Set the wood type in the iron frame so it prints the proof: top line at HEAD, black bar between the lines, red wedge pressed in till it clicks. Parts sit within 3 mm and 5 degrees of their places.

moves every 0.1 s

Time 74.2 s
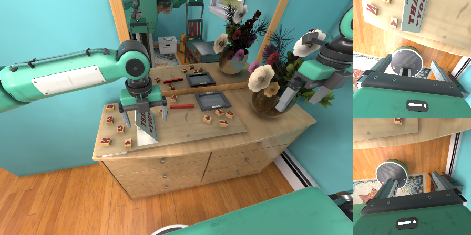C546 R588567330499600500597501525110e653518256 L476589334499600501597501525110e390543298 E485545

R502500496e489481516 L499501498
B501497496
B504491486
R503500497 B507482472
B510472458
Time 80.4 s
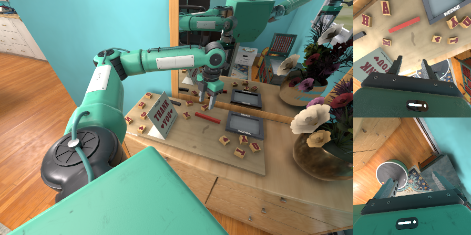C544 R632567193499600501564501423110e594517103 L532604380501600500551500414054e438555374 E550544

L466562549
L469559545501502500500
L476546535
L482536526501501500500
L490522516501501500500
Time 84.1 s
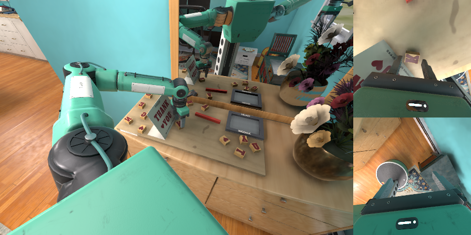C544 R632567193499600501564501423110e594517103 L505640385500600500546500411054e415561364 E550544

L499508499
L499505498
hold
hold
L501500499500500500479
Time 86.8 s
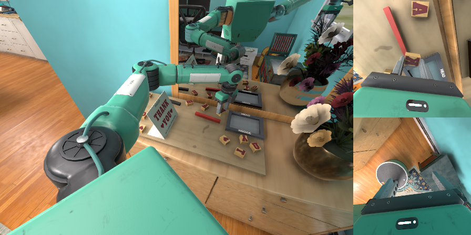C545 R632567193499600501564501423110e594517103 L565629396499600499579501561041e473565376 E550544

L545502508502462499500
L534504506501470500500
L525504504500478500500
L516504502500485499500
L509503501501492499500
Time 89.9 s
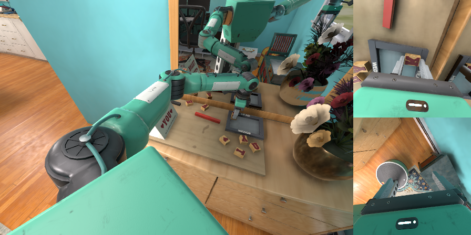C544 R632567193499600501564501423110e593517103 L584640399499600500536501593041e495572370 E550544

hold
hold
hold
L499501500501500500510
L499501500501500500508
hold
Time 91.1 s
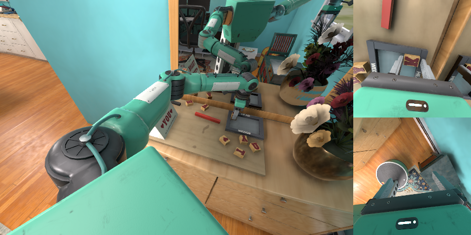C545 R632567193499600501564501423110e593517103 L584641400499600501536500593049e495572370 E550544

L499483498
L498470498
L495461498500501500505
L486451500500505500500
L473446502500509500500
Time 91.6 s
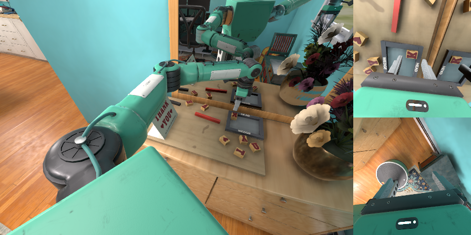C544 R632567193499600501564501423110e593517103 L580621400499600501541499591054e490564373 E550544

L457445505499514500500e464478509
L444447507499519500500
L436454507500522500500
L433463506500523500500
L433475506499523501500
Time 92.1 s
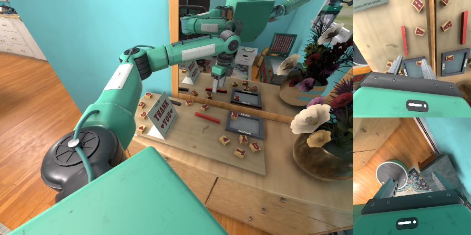C544 R632567193499600501564501423110e594517103 L550597405500600501570499571054e462554377 E550544

L433487505499523501500
L432495503499523501500
L432499501500523500500e445502488
L433500499500523500500
L432500498500523500500
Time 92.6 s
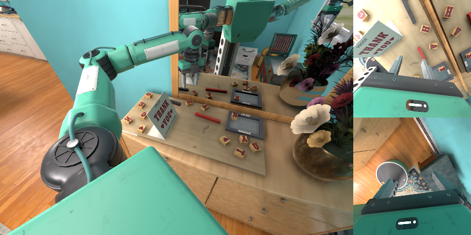C545 R632567193499600501564501423110e594517103 L514595407500600501593499536054e430554371 E550544

L434501496499523501500
L433501494499523501500
L433500492500523501500
L433502490500523500500
L433510488500523500500
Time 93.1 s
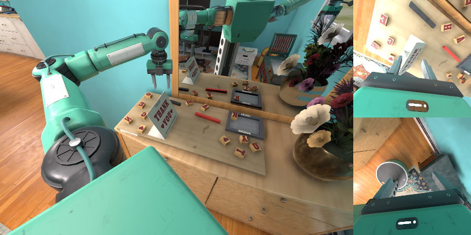C544 R632567193499600501564501423110e594517103 L479596404500600500600500494054e402555355 E550544

L433520487500523500500
L435536486500523500500e463501462
L437551485500522500500e468502463
L440558485500521501500
L446557486500519500500
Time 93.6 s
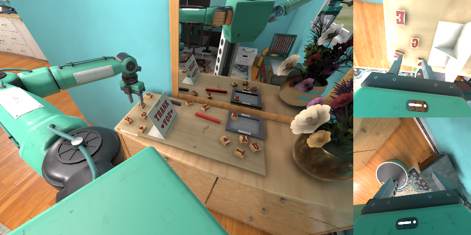C544 R633567193499600501564501423110e595517103 L446619398499600500590501456054e380554331 E550544

L457550488500515500500
L468539491501511500500
L480525493501507500500e501503502
L488514495500504500500
L495506498
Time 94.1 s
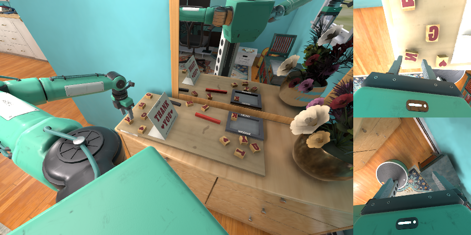C544 R633568193499600501564501423110e595518103 L432635395499600500582500442054e374554322 E550544

L498503498
hold
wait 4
L501500499
hold
hold
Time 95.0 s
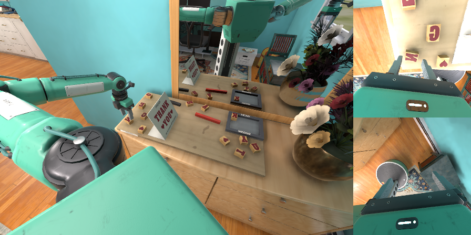C544 R633568193499600501564501423110e595518103 L433636395499600500582501442054e374553322 E550544

hold
L499501498500501500500
L499503499
L499508499500501500500
L500511499
L500512499
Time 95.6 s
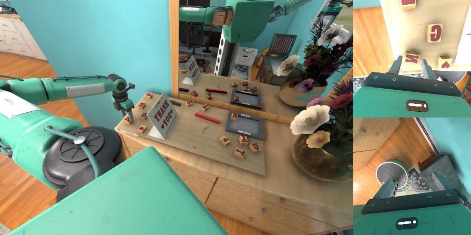C544 R633568193499600501564501423110e595518103 L432639395499600500581500441054e375553323 E550544

L500512498
L500508498
L500504499
hold
hold
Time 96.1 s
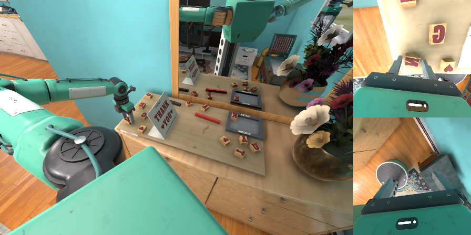C544 R633568193499600501564501423110e595518103 L432642395499600500581500441054e376553324 E550544

L500499498500501500479
hold
hold
hold
hold
hold
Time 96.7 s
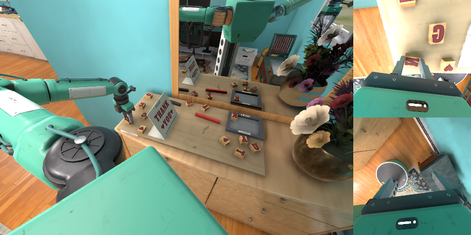C544 R633568193499600501564501423110e595518103 L432642395499600500580500440041e376553324 E550544

L499493498
L500484498
L501472498500499500500
L505461499500498500500e502504504
L515452499500495500500e505505509
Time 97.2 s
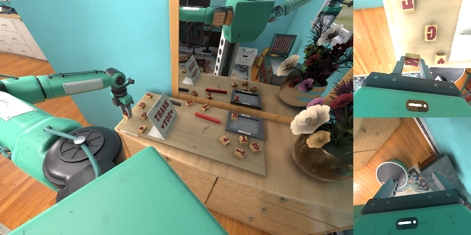C544 R633568193499600501564501423110e595517103 L434628395499600500582501442041e374552322 E550544

L527446499500492500500e510504519
L544445499500486500500e519502533
L558445500500481500500e528505547
L567451499499479501500
L570456499499478500500
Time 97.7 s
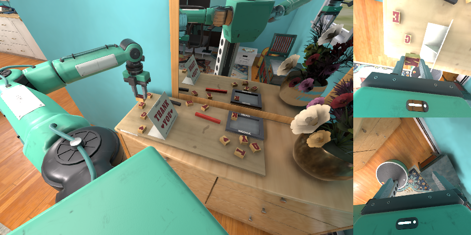C544 R633567193499600501564501423110e595517103 L461600395499600500595501470041e382555335 E550544

L571468498500477500500
L571479499500477500500
L571490499500477500500
L571497499500476500500
L570500499500476500500
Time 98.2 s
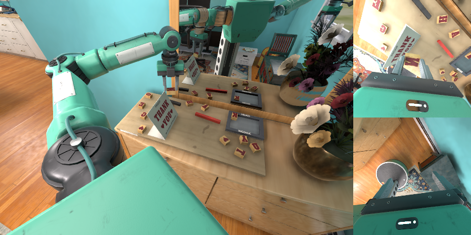C545 R632567193499600501564501423110e594517103 L498592395498600500599502512041e408555360 E550544

Re506487511 L570501499500477499500e563500534
L570500500501477499500
L570499500501476500500
L569500499501477500500
L570502499501477499500
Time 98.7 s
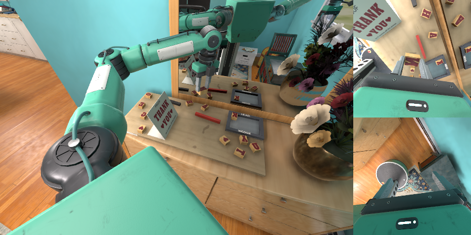C545 R632567193499600501564501423110e594517103 L535592395498600500586501552041e441554374 E550544

L570509500501477499500
L569520501501477500500e570506505
L570537500500476500500e570512499
L568551501501477499500e569522494
L563561501501478499500e567529489
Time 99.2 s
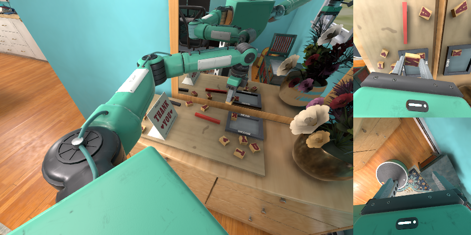C544 R632568193499600501564501423110e594517103 L572610396498600499557502582041e477558376 E550544

L556560501501481499500e564528485
L545551500501485499500
L533540500502488499500
L519525501502492499500
L510516501501496500500
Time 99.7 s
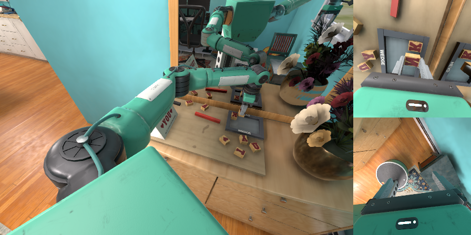C544 R632567193499600501564501423110e593517103 L591630396499600500537500593041e499567369 E550544

L503507500500498500500
L501503499
hold
hold
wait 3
L498500498
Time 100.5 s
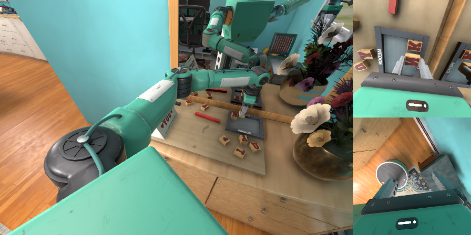C544 R632567193499600501564501423110e593517103 L592632396499600500536500593041e501568368 E550544

L497502498
L497505498
L498508498501501500500
L498511499
L498513499
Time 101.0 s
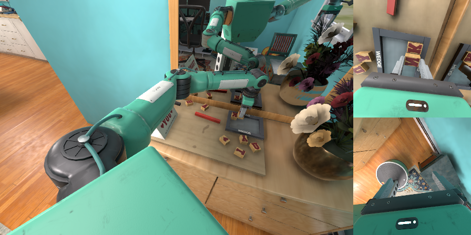C544 R632567193499600501564501423110e593517103 L591635396499600501537500593041e500570368 E550544

L499512500
L499510500
L498506500
L498503499
hold
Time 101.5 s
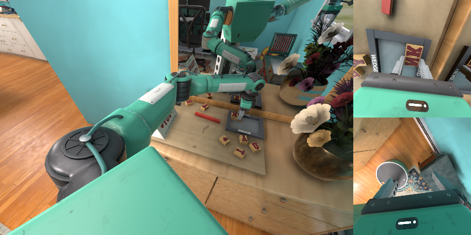C544 R632567193499600501564501423110e593517103 L590640397499600500537500593041e500572368 E550544

L499501499
hold
hold
L499501499500500500510
L499501499500500500508
hold
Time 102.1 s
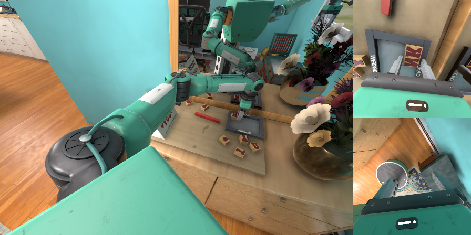C545 R632567193499600501564501423110e593517103 L590640397499600500537500593049e500573368 E550544

hold
hold
hold
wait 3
L499499498
L498499498
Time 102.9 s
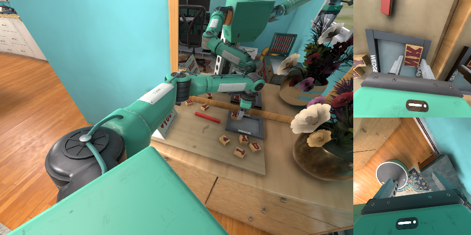C544 R632567193499600501564501423110e593517103 L590640397499600500537500593049e500572368 E550544

hold
hold
hold
L500495497
L500490497
L499484498
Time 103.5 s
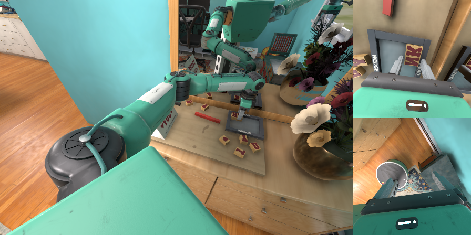C545 R632567193499600501564501423110e593517103 L590638397499600500537500593049e500572368 E550544

L497482498500502500505e505495498
L493483496500510500500e499495500
L487488494499518499500e492498503
L480494492499528499500e484502505
L474498491498537499500e479503506
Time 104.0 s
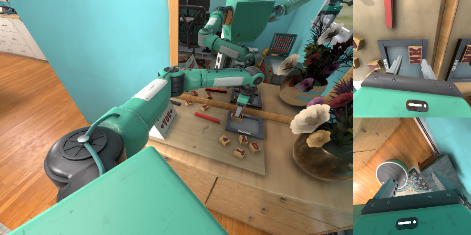C544 R632567193499600501564501423110e593517103 L585632395500600500559500581054e493569371 E550544

L471500490497543499500e477503506
L471500490497545499500e478503505
L471500492497546500500
L472500494497546501500
L474500497497546501500
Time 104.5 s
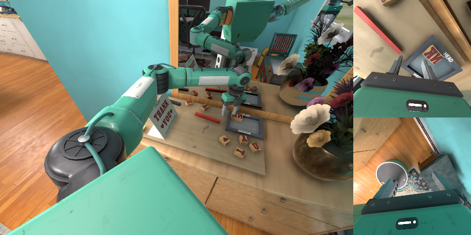C544 R632567193499600501564501423110e594517103 L570631392498600495599502512054e478568375 E550544

L475500499497546501500e491501501
L477500502497546501500e495498501
L478500505498546502500
L480500508498546502500
L481500511498546503500
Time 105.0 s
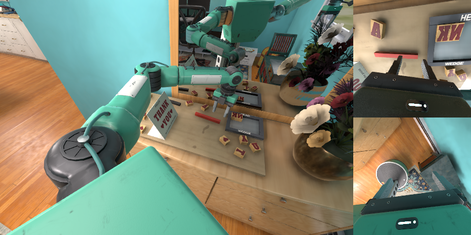C544 R632567193499600501564501423110e594517103 L558631395490599494575503434054e471566376 E550544

L483500515499546503500
L485500518500546503500e504496500
L486500520500546503500
L487499522500547503500
L488500524501547503500
